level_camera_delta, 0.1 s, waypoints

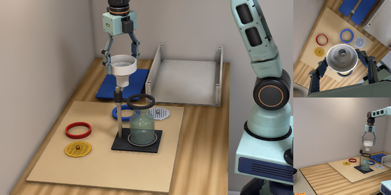R -103 662 1436, -2 100 0, 76 1 65, 100. Camera 913, -1 48 88, 100 3 0

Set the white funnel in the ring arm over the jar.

R535488457500499499490
